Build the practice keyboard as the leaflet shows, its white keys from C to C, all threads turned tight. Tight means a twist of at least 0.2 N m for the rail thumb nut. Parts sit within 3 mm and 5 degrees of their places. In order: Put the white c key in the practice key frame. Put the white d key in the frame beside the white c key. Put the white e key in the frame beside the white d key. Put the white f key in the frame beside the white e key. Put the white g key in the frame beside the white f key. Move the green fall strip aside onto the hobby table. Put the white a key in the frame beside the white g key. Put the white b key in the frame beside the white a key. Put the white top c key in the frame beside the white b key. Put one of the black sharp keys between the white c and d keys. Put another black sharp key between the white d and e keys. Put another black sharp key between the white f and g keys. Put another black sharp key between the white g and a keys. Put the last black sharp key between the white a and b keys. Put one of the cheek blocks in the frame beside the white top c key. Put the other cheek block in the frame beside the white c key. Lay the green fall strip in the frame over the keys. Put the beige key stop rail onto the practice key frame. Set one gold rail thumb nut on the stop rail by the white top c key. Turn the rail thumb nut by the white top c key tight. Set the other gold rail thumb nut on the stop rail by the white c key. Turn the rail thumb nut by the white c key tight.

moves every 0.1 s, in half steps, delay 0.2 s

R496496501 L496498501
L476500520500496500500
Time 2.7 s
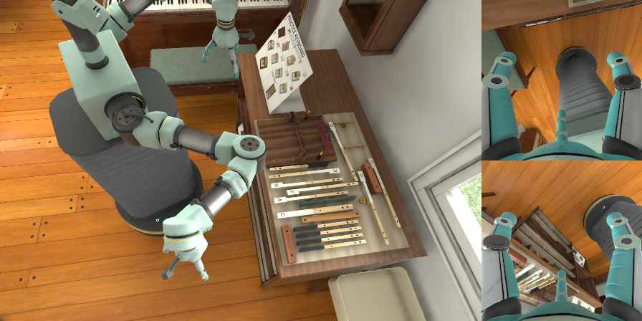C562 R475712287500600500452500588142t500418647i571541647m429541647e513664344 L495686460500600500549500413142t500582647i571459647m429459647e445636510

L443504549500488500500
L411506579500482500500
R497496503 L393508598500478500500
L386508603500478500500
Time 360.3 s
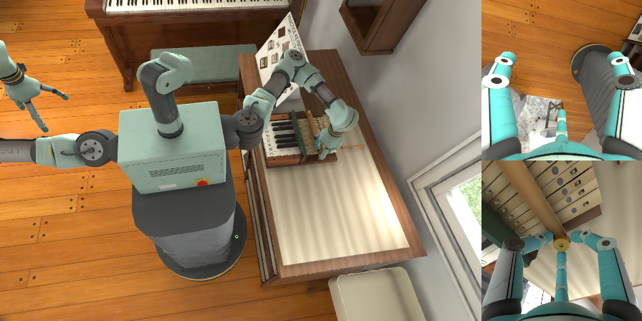C562 R601747398500600500562500421035t500474646i521512646m478512646e556679450 L337696401500600500564500577142t500582647i571459647m429459647e316667341

R502498499500410500500
R499498498500374500500
R499500498500356500500
R499500498500348500500e509452495
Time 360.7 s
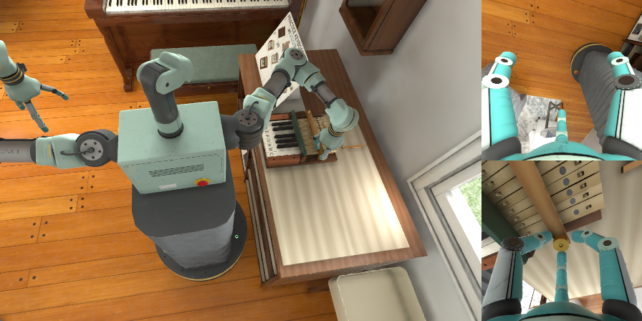C562 R601747398500600500575500434037t500474646i523513646m477513647e557677450 L337696401500600500564500577142t500582647i571459647m429459647e316667341

R502498499500346500500
R501498497500346500500
R501498497500346500500
R501498497500346500500e509450492
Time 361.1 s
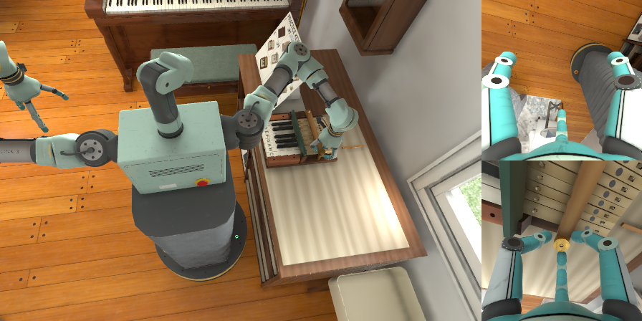C562 R601747398500600500599500516037t500474646i523513646m477513647e559668449 L337696401500600500564500577142t500582647i571459647m429459647e316667341

R502498499500344500500
R500498500500344500500
R502500499498346501500e509452488
R501498497498346501500
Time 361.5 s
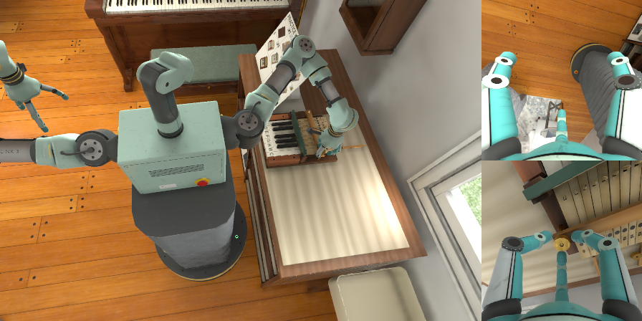C562 R601747398500600500563500577037t500474646i523513646m477513647e560662447 L337696401500600500564500577142t500582647i571459647m429459647e316667341

R501498497500346500500
R499496498500346500500
R499498498500346500500
R500498500500346500500
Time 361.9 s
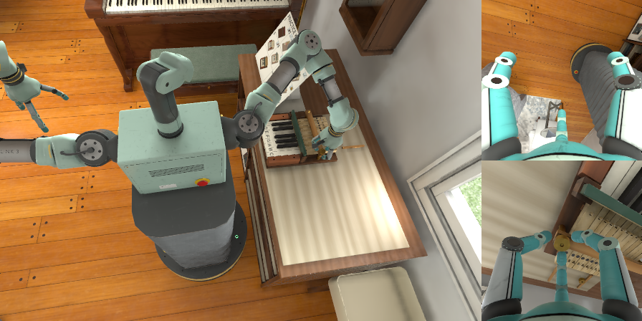C562 R601747398500600500486500599037t500474646i523513646m477513647e563655445 L337696401500600500564500577142t500582647i571459647m429459647e316667341

R501498497500346500500e513458478
R502498499500344500500
R501498497500344500500
R501498497500344500500
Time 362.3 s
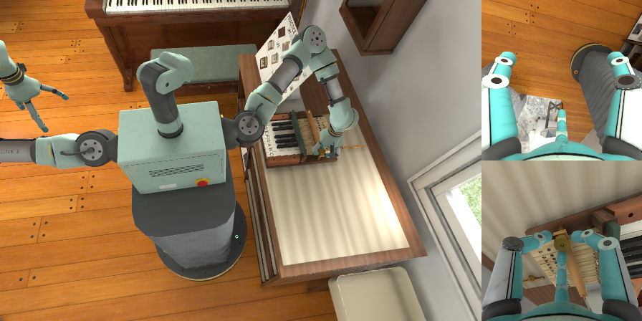C562 R601747398500600500412500548037t500474646i523513646m477513647e565647441 L337696401500600500564500577142t500582647i571459647m429459647e316667341

R501498497500346500500
R499500498500346500500e516458469
R500500500500346500500t500504500i497498500m504498500
R500498500500346500500t500510500i491495500m509495500
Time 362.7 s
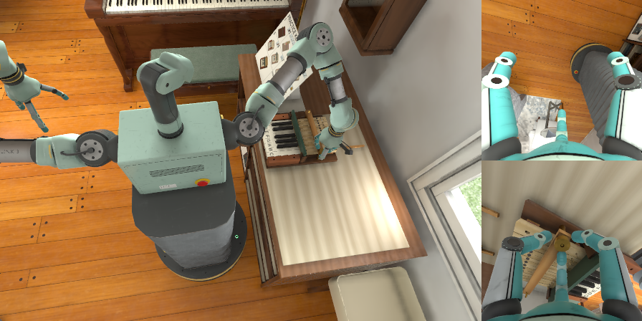C562 R601747398500600500405500468037t500474646i523513646m477513647e568641436 L337696401500600500564500577142t500582647i571459647m429459647e316667341

R501498497500354500500t500507498i492495497m509495497
R501498497500392500500t500502500i499499500m502499500
R501498497500436500500t500503499i496497499m506497498
Rt500514494i484490492m518491491
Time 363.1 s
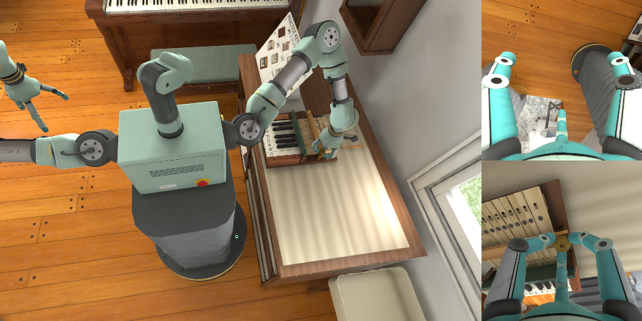C562 R601747398500600500450500413024t500481646i517511646m482510647e570636432 L337696401500600500564500577142t500582647i571459647m429459647e316667341

Rt500520490i477486485m526487484
Ri479487487m525488485
Rt500517492i480488488m523489486
R501496497500508500500t500516492i480489488
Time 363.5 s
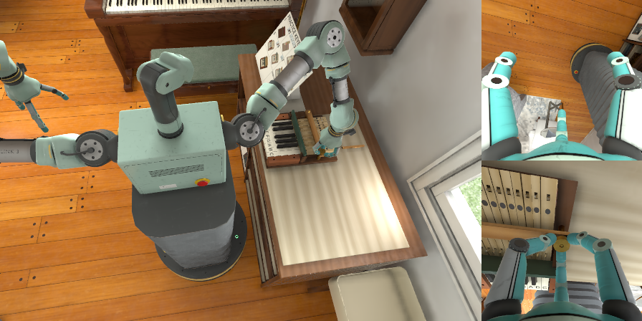C562 R601747398500600500476500403021t500482646i516509645m483509646e571634430 L337696401500600500564500577142t500582647i571459647m429459647e316667341

R501498497500546500500i481489489m523489487
R501498497500590500500t500515492i481490489m522489487
R501498497500626500500t500516492i480489488m523488486e481530535
R501498497500644500500t500519490i476488485m524486484
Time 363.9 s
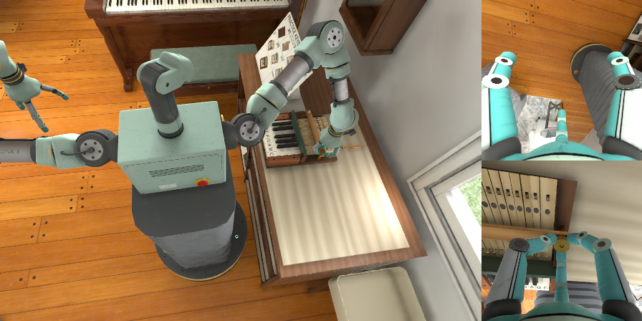C562 R601747398500600500471500404021t500482646i516509645m483509646e571635430 L337696401500600500564500577142t500582647i571459647m429459647e316667341

R501498497500650500500t500521489i474487483m526484482
R501498497500652500500t500521488i473486482m527483481e480536533
R501496497499654498500i473487482
R499496498499654498500
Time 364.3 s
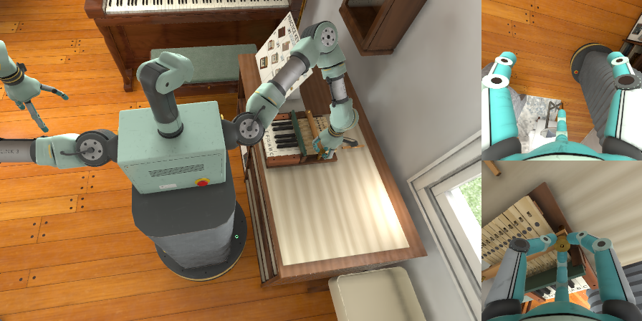C562 R601747398500600500416500446020t500483645i516508645m484510646e568640435 L337696401500600500564500577142t500582647i571459647m429459647e316667341

R501496497500654500500
R500496500502654499500e484538524
R502496499502654499500
R500496500502654499500
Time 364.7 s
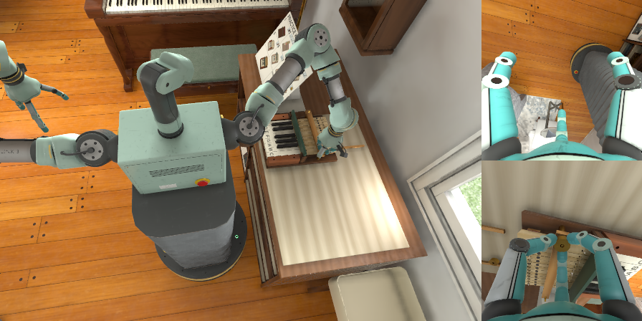C562 R601747398500600499403500525020t500483645i516509645m484510646e565646440 L337696401500600500564500577142t500582647i571459647m429459647e316667341

R502496499500654500500
R502496499500654500500t500520489i472488482m525483482e481542523
R502496499500652500500
R502496499500652500500
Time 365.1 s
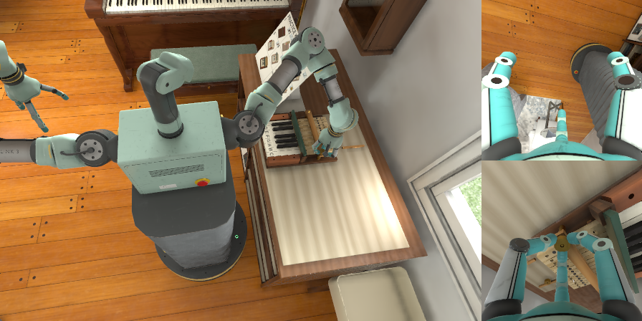C562 R601747397500600500452500588020t500483645i516508645m485510646e563653444 L337696401500600500564500577142t500582647i571459647m429459647e316667341

R502496499502654499500e484540517
R502496499502654499500
R502496499502654499500
R502496499500654500500
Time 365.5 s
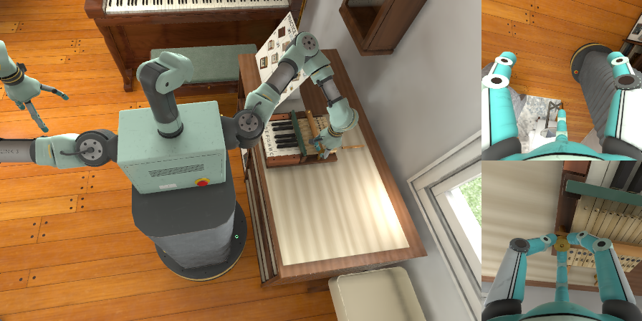C562 R601747397500600500531500595020t500483646i516509645m485509646e561660447 L337696401500600500564500577142t500582647i571459647m429459647e316667341

R502496499500654500500e486542511
R502496499500654500500
R502496499502654499500
R502496499502654499500t500516492i479491488m520487488
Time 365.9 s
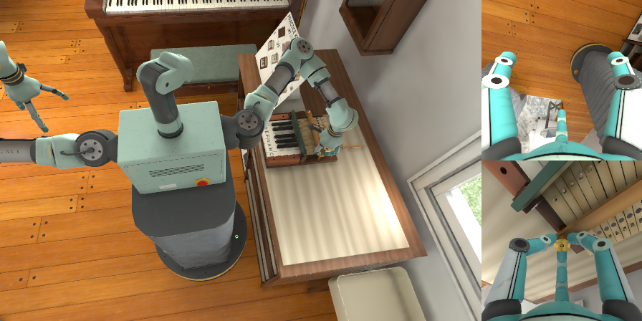C562 R601748398500600500595500532020t500483646i516509645m484509646e559668449 L337696401500600500564500577142t500582647i571459647m429459647e316667341

R503496498502654499500t500505498i492497497m507495497e489550504
R503496498500646500500t500499500i501500500m500501500
R502498499500608500500t500498500i502501500m499501500
R502498499t500498499i502502499m498502499
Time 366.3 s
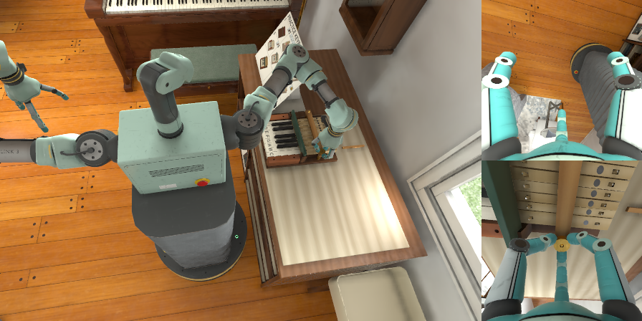C562 R601747398500600500592500462021t500482646i516509646m484509646e557674450 L337696401500600500564500577142t500582647i571459647m429459647e316667341

Rt500497499i503503500m497501499
Rt500495500i504503501m495502500
Rt500495501i504502501
Ri503502501
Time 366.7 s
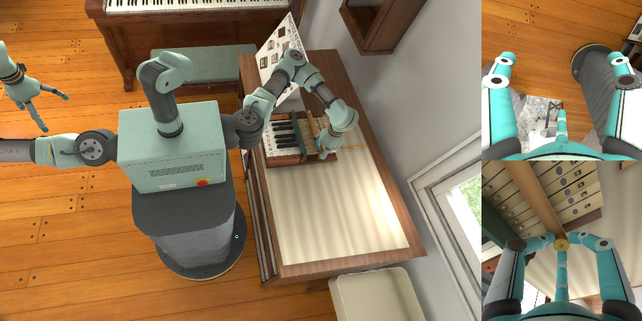C562 R601747398500600500565500424029t500478645i519511645m481512646e556679450 L337696401500600500564500577142t500582647i571459647m429459647e316667341

R499498498500494500500
R501498497500456500500e501480502
R501498497500412500500
R501498497500374500500
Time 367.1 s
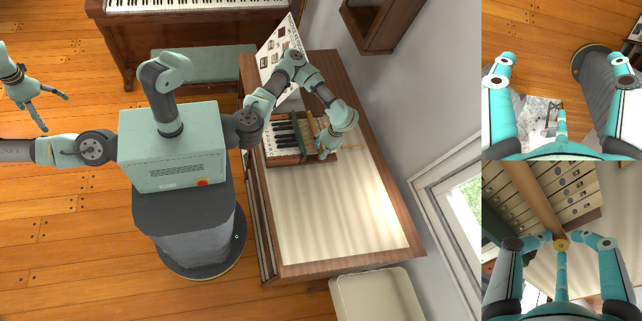C562 R601747398500600500565500424036t500474646i522513646m478513646e556679450 L337696401500600500564500577142t500582647i571459647m429459647e316667341

R501498497500356500500
R499498498500350500500e510448494
R499498498500350500500
R501498497500348500500
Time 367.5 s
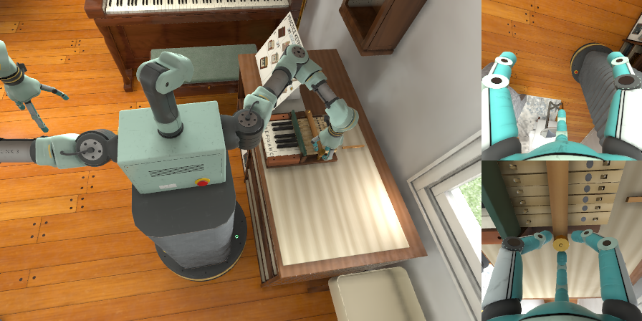C562 R601747398500600500595500469037t500474646i523513647m477513646e558673450 L337696401500600500564500577142t500582647i571459647m429459647e316667341

R502498499500348500500
R502498499498348501500e510454489
R500498500498348501500t500504500i496498500m503498500
R499498498500348500500t500512500i490494500m510494500
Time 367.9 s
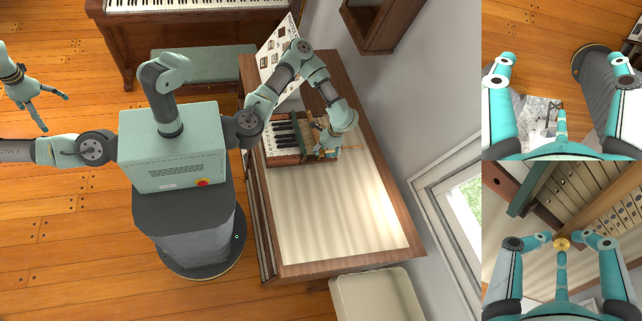C562 R601747398500600500588499547037t500474646i523513647m477513646e560666448 L337696401500600500564500577142t500582647i571459647m429459647e316667341

R501498497500356500500t500512500i490494500m510494500
R501500497500394500500t500503499i497498499m503498499
R502500499500438500500t500510493i487491491m513493491
Rt500519487i476484481m525486481
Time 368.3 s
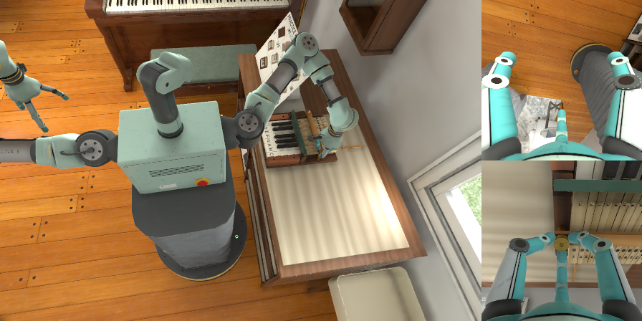C562 R601747398500600500527500596023t500481648i516511647m483509647e561658446 L337696401500600500564500577142t500582647i571459647m429459647e316667341

Rt500524485i471481476m530484477
Ri472481478m529485479
hold
R501496497500504500500
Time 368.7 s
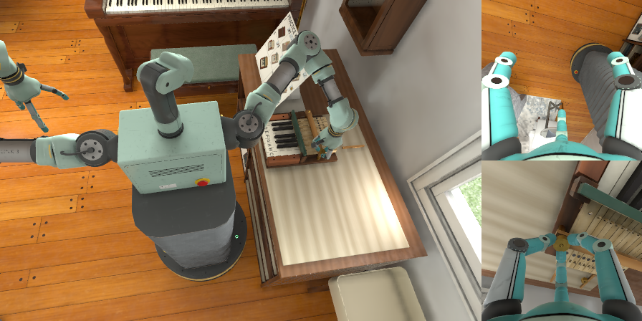C562 R601748398500600500500500600020t500482645i515510645m484508645e562657446 L337696401500600500564500577142t500582647i571459647m429459647e316667341

R501496497500536500500
R501496497500570500500e492514507
R501496497499600498500
R501496497499608498500
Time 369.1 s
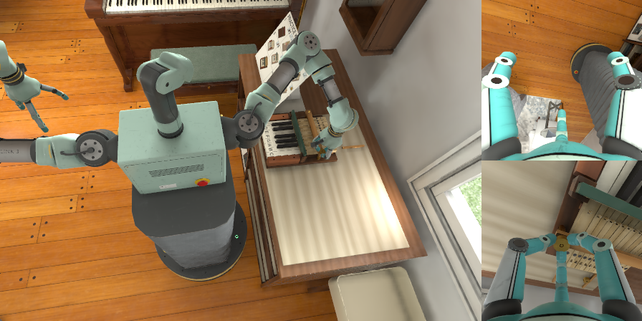C562 R601748398500600500508500600020t500482645i515509645m485508645e562657446 L337696401500600500564500577142t500582647i571459647m429459647e316667341

R501496497500584500500
hold
hold
hold
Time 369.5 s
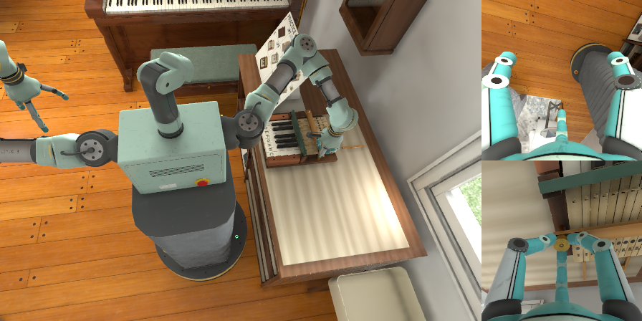C562 R601748398500600500558500581020t500482645i515509645m485508645e560662447 L337696401500600500564500577142t500582647i571459647m429459647e316667341

hold
hold
R502496499500534500500
R501496497500562500500
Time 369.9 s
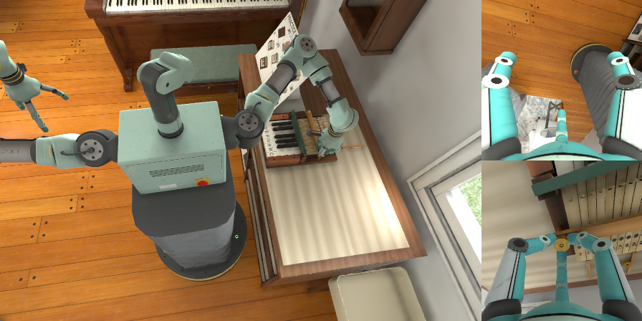C562 R601748398500600500560500580020t500482645i515509645m485509645e561662447 L337696401500600500564500577142t500582647i571459647m429459647e316667341

R501496497500562500500
hold
hold
hold
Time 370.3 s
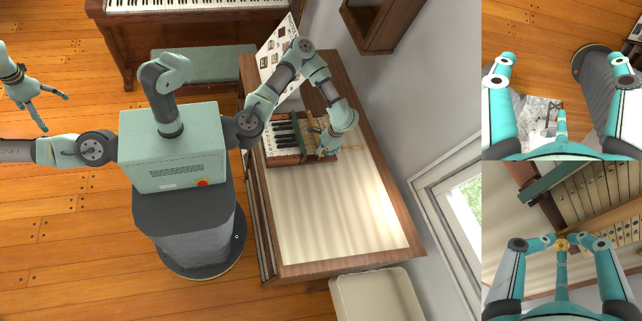C562 R601748398500600500578500562020t500482645i516509645m485509645e560664448 L337696401500600500564500577142t500582647i571459647m429459647e316667341

hold
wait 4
R502494499
Ri472482478m527484480
hold
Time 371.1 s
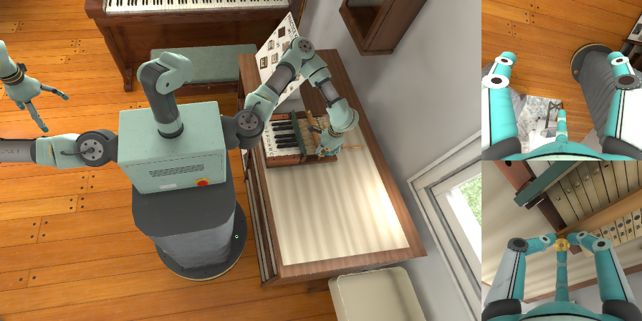C562 R601748398500600500581500559020t500482645i516509645m485509645e560665448 L337696401500600500564500577142t500582647i571459647m429459647e316667341

hold
R501494497499534498500e493504504
R501494497499562498500
R501494497500562500500
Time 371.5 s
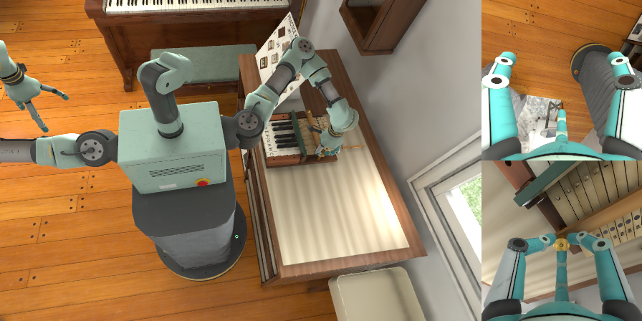C562 R601748398500600500581500559020t500481645i516508645m485508645e560665448 L337696401500600500564500577142t500582647i571459647m429459647e316667341

R501494497500542500500
hold
hold
hold
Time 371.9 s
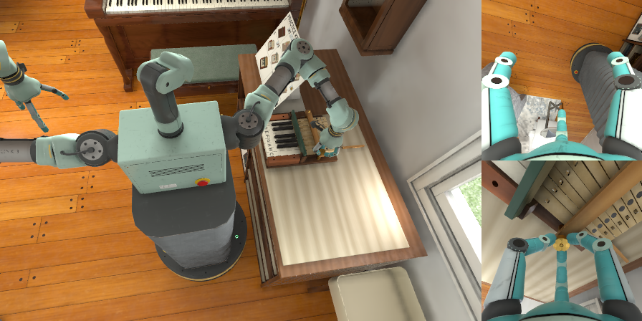C562 R601748398500600500594500533020t500481645i516508645m485508645e559667448 L337696401500600500564500577142t500582647i571459647m429459647e316667341

hold
R500494500502534499500
R500494500502562499500
R500494500500562500500
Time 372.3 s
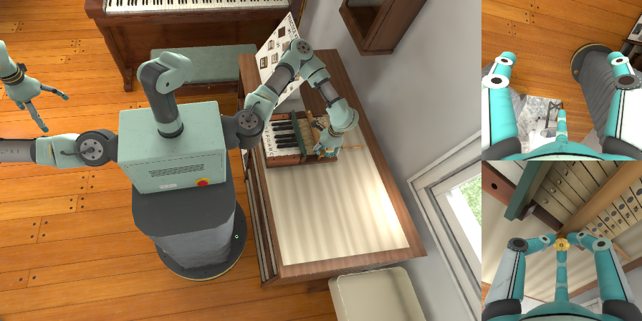C562 R601748398500600500595500531020t500481645i516508645m485508645e559667449 L337696401500600500564500577142t500582647i571459647m429459647e316667341

R500494500500540500500
hold
hold
hold
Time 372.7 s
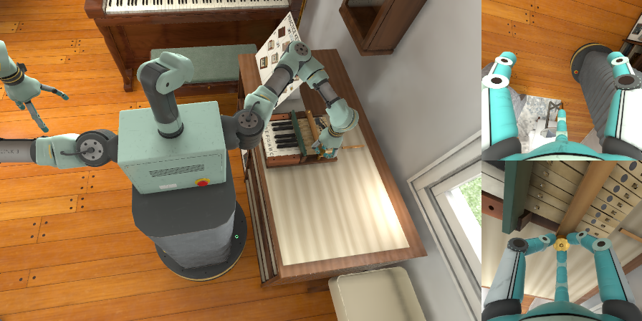C562 R601748398500600500600500504020t500481645i516508645m485509645e558670449 L337696401500600500564500577142t500582647i571459647m429459647e316667341

Ri471482478m526484481
R502494499500506500500
R502494499500534500500
R502494499500560500500
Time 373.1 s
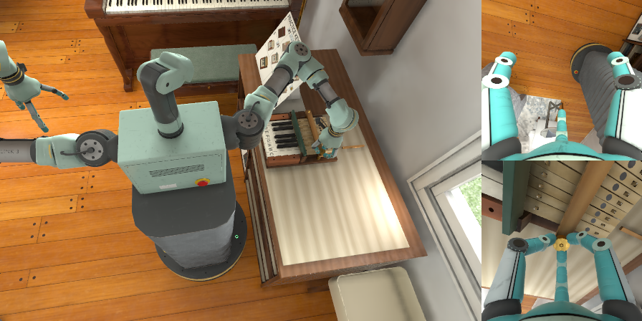C562 R601748398500600500600500502020t500481645i516508645m485508645e558670449 L337696401500600500564500577142t500582647i571459647m429459647e316667341

R502494499500558500500
R500494500502540499500
Re497496502
hold
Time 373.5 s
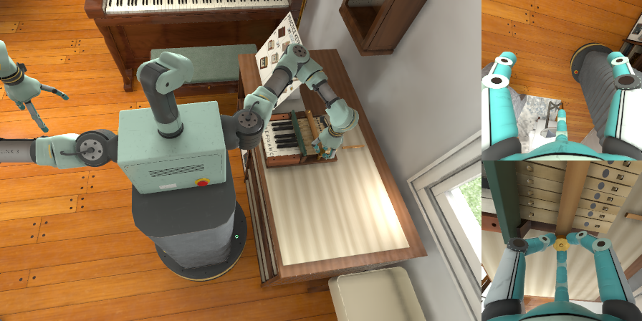C562 R601748397500600500597500477020t500481645i516508645m485509645e558673449 L337696401500600500564500577142t500582647i571459647m429459647e316667341

R500494500500502500500
hold
hold
R502494499500510500500i471483478m525482481
R502494499500522500500
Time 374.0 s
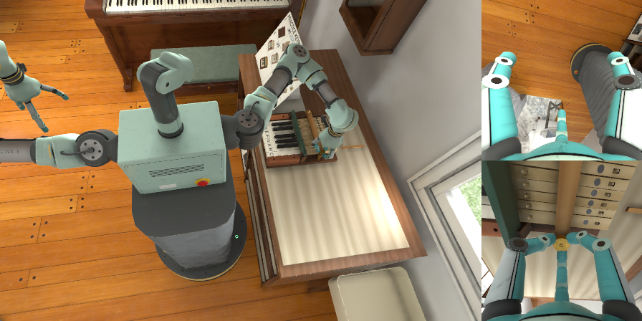C562 R601748397500600500596500472020t500481645i516508645m485509645e558673449 L337696401500600500564500577142t500582647i571459647m429459647e316667341

R502494499500532500500
R502494499500534500500
R502494499502526499500
hold
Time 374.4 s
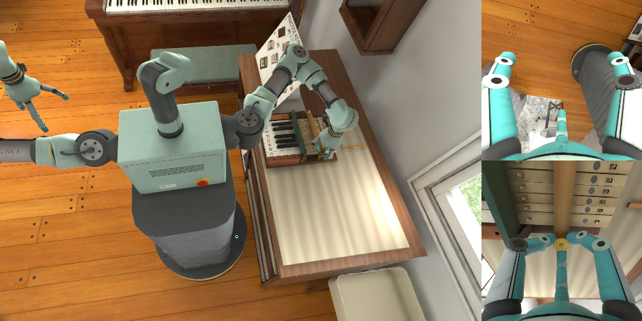C562 R601748397500600500593500462020t500481645i516508645m485508645e557674450 L337696401500600500564500577142t500582647i571459647m429459647e316667341

Ri470484478
hold
hold
R502494499500514500500
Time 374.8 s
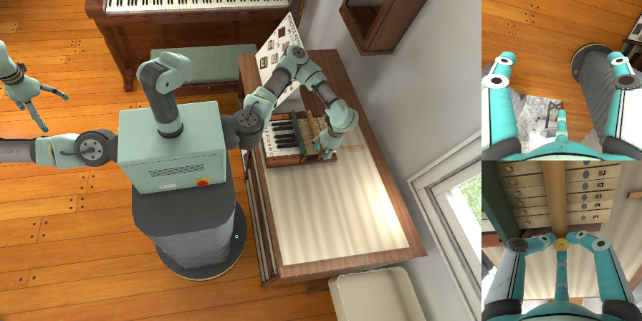C562 R601748397500600500589500455020t500481645i516507645m485509645e557675450 L337696401500600500564500577142t500582647i571459647m429459647e316667341

R502494499500526500500
R502494499500526500500
hold
hold
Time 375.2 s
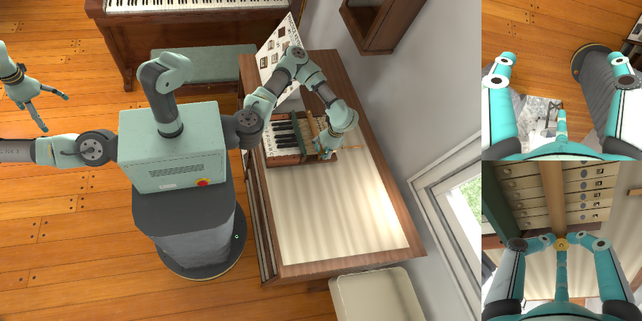C562 R601748397500600500585500448020t500481645i516507645m485509645e557676450 L337696401500600500564500577142t500582647i571459647m429459647e316667341

Ri469485477m524481481
hold
hold
R503494498500514500500
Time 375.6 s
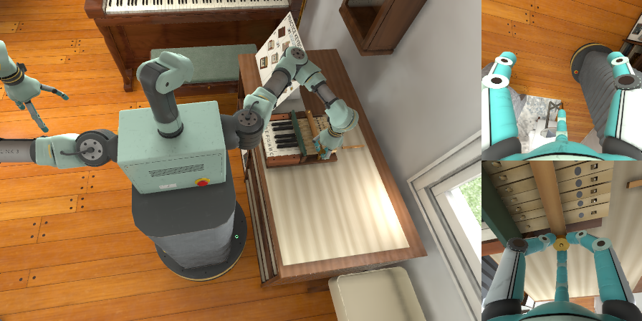C562 R601748397500600500583500444020t500481645i516507645m486509645e557676450 L337696401500600500564500577142t500582647i571459647m429459647e316667341

R503494498500524500500
R503494498500526500500
hold
hold
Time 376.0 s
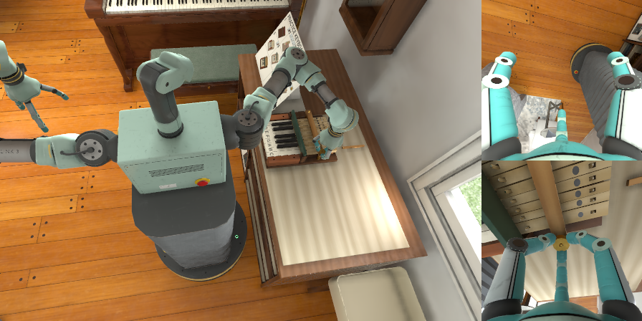C562 R601748397500600500580500440020t500481645i516507645m485509645e557677450 L337696401500600500564500577142t500582647i571459647m429459647e316667341

Rt501524486i469486477m523480481
hold
hold
Rt500513494i483493491m513489492
